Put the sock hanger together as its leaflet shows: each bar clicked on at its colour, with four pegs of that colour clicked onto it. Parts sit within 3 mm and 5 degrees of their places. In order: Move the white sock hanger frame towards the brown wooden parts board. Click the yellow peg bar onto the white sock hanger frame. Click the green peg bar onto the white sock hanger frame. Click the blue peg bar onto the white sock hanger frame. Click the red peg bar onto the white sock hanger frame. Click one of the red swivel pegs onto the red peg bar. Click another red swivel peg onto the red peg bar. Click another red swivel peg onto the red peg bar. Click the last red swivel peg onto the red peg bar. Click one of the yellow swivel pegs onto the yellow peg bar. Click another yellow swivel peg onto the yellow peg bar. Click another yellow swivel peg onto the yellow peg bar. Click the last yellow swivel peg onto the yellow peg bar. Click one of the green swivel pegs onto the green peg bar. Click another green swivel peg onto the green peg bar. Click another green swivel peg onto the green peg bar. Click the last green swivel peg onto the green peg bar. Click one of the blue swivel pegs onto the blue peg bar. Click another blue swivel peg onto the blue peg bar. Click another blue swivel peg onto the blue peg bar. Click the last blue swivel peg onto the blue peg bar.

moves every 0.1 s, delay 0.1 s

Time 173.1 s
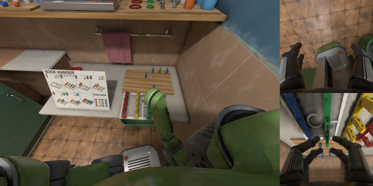C554 R518637338502585553400500503035t519475646i518525646m482520645r482479645e543637256 L389694220500600500523500597126t518574647i518426647m482426647r482574647e464633235 E488554

R518498550m500504501
R518499550
R518499550
R517499550
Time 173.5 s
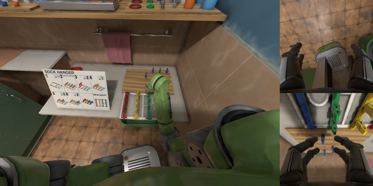C554 R525635358502585553400500503042t519471646i518529647m482528647r482472646e539634272 L389694220500600500523500597126t518574647i518426647m482426647r482574647e464633235 E488554

R517500550
R517500549501501500500
R517499549
R517499549
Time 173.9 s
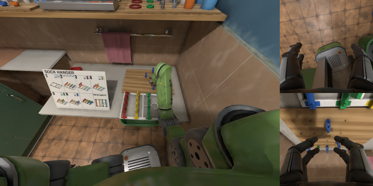C554 R532635380502585552400500503042t519471646i518529647m482528647r482472646e539630288 L389694220500600500523500597126t518574647i518426647m482426647r482574647e464633235 E488554

R517499550501500500500
R517499549
R517499549
R516500549
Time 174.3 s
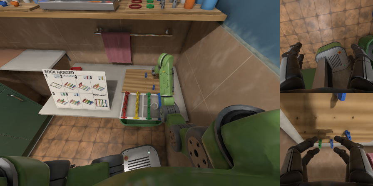C554 R539635401502585552400500504042t519471646i518529647m482528647r482472646e542622303 L389694220500600500523500597126t518574647i518426647m482426647r482574647e464633234 E488554

R516500549501501500500
R515500548
R513502541
R510505533
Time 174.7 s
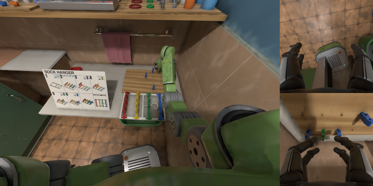C554 R545635419503586551400500505042t519471646i518529647m482528647r482472646e544610318 L389694220500600500523500597126t518574647i518426647m482426647r482574647e464633234 E488554

R507509522
R504510514
R501507506
R500502501
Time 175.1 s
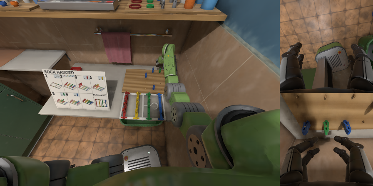C554 R549639433503586552400501505042t519471646i518529647m482528647r482472646e546601324 L389694220500600500523500597126t518574647i518426647m482426647r482574647e464633234 E488554

hold
hold
R499500499
hold
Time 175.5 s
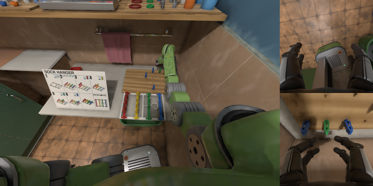C554 R550639433503585552400500505042t519471646i518529647m482528647r482472646e546601325 L389694220500600500523500597126t518574647i518426647m482426647r482574647e464633234 E488554

R499506499t500505500i500494499m500494500r500505500
R499518499t500511500i500488499m500489500r500510500
R499526498t500511501i500488500m500488500r500511501
R499524498500500501500t500511500i500488500m500488500r500511500
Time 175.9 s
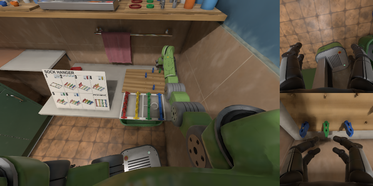C554 R549643433503585552400500505032t519476646i518524646m482524647r482476646e546602324 L389694220500600500523500597126t518574647i518426647m482426647r482574647e464633234 E488554

R499515499t500505500i500495500m500495500r500506500
R500506499t499506500i500495500m500495500r500505500
R500494498t500505498i500492497m500493497r500506498
R500480499t500516493i500477490m500479490r500520491
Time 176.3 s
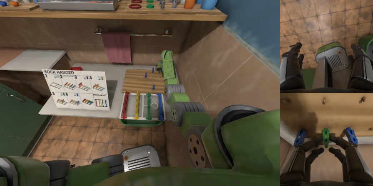C554 R549650433502585552400500505015t519485647i518515647m482514647r482486647e546603323 L389694220500600500523500597126t518574647i518426647m482426647r482574647e464633234 E488554

R499466497t500523487i500466480m500470481r500530482
R498457494t500521488i500469482m500478486r500523486
R495459482t500520490i500471484m500481489r500519489
R490466467t500519491m500482490
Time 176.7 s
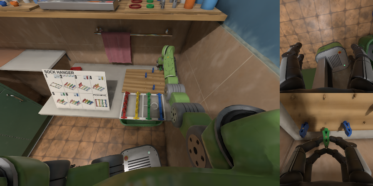C554 R549638432502585552400499505011t519487646i518514646m482504642r482494643e546602324 L389694220500600500523500597126t518574647i518426647m482426647r482574647e464633234 E488554

R486480454t500521490i500469483m500480489r500521488
R485490449m500479488
R484497447
R484499446
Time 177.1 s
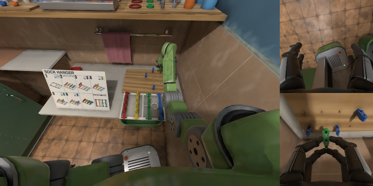C554 R545629418502585553400499505011t519487646i518514646m482504643r482494643e544612314 L389694220500600500523500597126t518574647i518426647m482426647r482574647e464633234 E488554

R484500446t500520490m500480489r500520489
R484500446
R484500446i500470484
R484501446
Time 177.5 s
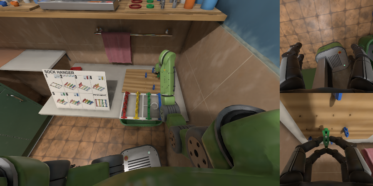C554 R538628396502585553400499505011t519486646i518513646m482504643r482494643e541623300 L389694220500600500523500597126t518574647i518426647m482426647r482574647e464633234 E488554

R484501446
R484500446
R484500446
R484501446
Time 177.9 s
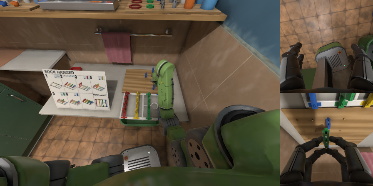C554 R530628371502585553400499505011t519486646i518514646m482504643r482494643e539629284 L389694220500600500523500597126t518574647i518426647m482426647r482574647e464633235 E488554

R484501446i500471484m500481489r500519489
R484501446
R484501446
R484501446
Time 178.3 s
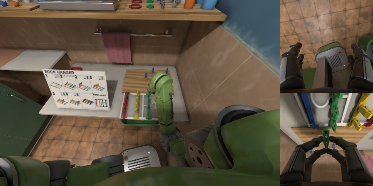C554 R525628352502585553400500505011t519487646i518514646m482504643r482494643e540632267 L389694220500600500523500597126t518574647i518426647m482426647r482574647e464633235 E488554

R485505448
R486513451
R489521461
R494526475
